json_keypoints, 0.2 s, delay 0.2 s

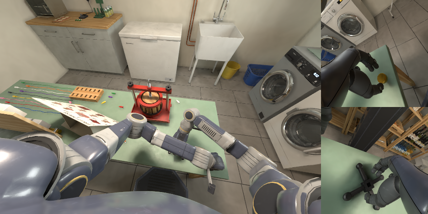R 302 -73 801, 0 0 -100, -93 37 0, 51, tips 15 14 124, 24 80 125, 6 80 125, -10 40 66, -21 39 59. L 221 -245 803, -1 0 -100, -20 98 0, 38, tips 15 -21 124, 23 -73 126, 6 -73 125, -10 -40 66, -21 -39 60. Base. Camera 105 10 1470, 58 9 -81, 15 -99 0
{"right": {"points": [301.8, -73.3, 921.0, 335.0, -86.1, 801.0, 268.7, -59.6, 801.1], "thumb": [14.6, 13.8, 124.2], "index": [23.7, 80.2, 125.4], "middle": [6.1, 80.2, 125.1], "ring": [-9.6, 39.8, 66.3], "little": [-21.5, 39.0, 59.2]}, "left": {"points": [221.8, -245.4, 923.4, 215.4, -217.1, 803.5, 226.6, -273.5, 803.4], "thumb": [15.2, -20.6, 124.4], "index": [23.4, -73.0, 125.6], "middle": [6.5, -73.3, 125.3], "ring": [-9.8, -40.1, 66.4], "little": [-21.4, -39.1, 59.7]}, "base": [0.0, 0.0, 0.000]}

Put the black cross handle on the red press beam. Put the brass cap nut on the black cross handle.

{"right": {"points": [302.5, -74.4, 901.3, 335.9, -87.3, 781.2, 269.4, -60.7, 781.3], "thumb": [14.7, 14.3, 124.2], "index": [23.7, 80.4, 125.4], "middle": [6.1, 79.8, 125.0], "ring": [-9.6, 39.9, 66.4], "little": [-21.1, 39.2, 58.9]}, "left": {"points": [218.9, -242.3, 902.5, 214.1, -214.3, 782.4, 223.3, -271.2, 782.6], "thumb": [15.3, -20.9, 124.2], "index": [23.4, -73.1, 125.6], "middle": [6.4, -73.2, 125.2], "ring": [-9.8, -40.1, 66.5], "little": [-21.0, -39.3, 59.9]}, "base": [0.0, -0.1, 0.000]}
